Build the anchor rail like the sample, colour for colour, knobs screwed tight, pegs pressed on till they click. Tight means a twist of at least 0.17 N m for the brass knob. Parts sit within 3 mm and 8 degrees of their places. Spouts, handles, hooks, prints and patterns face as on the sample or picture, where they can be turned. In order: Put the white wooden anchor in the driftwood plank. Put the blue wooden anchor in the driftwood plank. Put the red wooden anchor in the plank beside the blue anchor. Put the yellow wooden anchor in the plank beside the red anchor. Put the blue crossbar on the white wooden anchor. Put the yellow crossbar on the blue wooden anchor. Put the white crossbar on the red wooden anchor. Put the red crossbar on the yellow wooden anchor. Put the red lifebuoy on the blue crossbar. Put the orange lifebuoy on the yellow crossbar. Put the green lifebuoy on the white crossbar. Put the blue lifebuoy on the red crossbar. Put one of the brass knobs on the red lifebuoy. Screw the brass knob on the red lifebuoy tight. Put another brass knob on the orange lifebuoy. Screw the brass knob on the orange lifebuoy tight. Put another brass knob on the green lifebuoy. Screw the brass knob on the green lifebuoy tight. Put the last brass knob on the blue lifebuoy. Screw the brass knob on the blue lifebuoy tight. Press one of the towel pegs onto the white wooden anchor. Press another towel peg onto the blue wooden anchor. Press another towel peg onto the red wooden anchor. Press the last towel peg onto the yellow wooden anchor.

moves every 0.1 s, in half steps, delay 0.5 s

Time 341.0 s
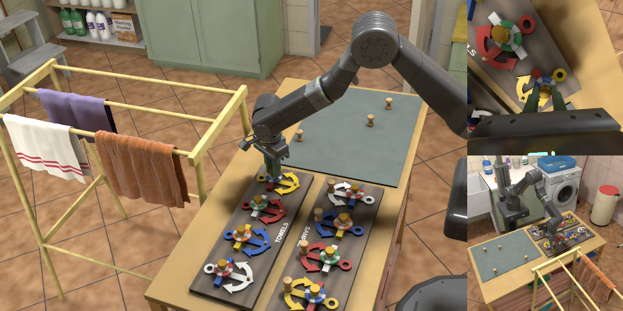C540 R501764537500600500449500586024e564644508

R502500501500614500500
R502500501500614500500
R502500501500614500500
R502500501500614500500
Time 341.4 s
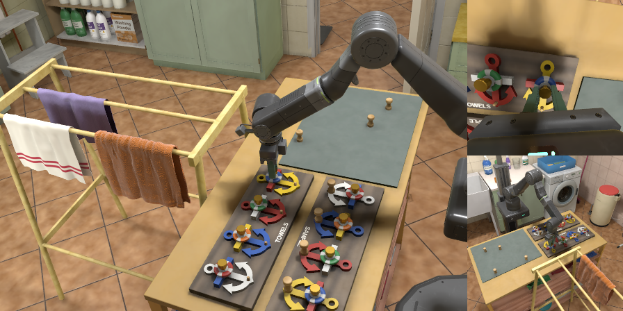C540 R501764537500600500531500595024e564644508

R502500501500614500500
R502500501500614500500
R502500501500614500500
R502500501500614500500
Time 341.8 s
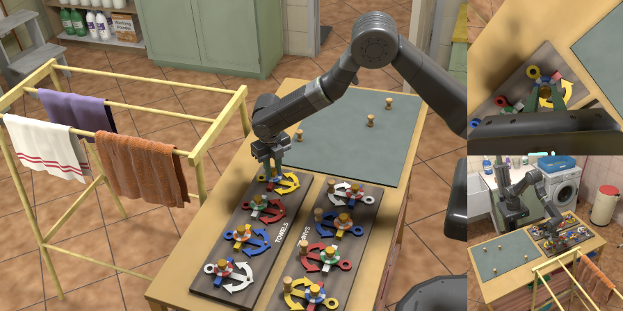C540 R501764537500600500592500539024e564644508

R502500501500614500500
R502500501500614500500
R502500501500608500510
R502500501500568500507
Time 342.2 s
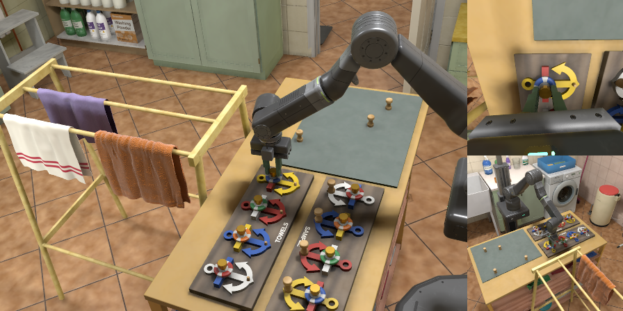C540 R501764537500600500590500457024e564644508

R502498501500524500500
hold
hold
hold
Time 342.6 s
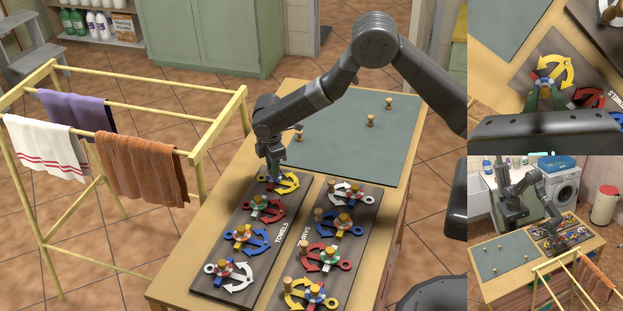C540 R501764537500600500527500404024e564644508

R501498498500452500500
R501500498500406500500
R503500499500388500500
R502498501500386500500
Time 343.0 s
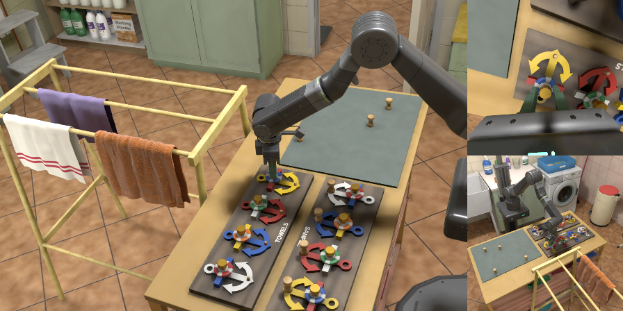C540 R501764537500600500497500400031e564644508

R502498501500386500500
R502498501500386500500
R503498499500386500500
R503498499500386500500
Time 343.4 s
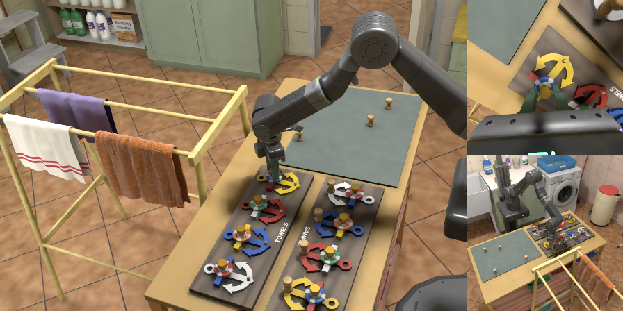C540 R501764537500600500540500408031e564644508

R502498501500386500500
R502498501500386500500
R502500501500386500500
R503500499500386500500
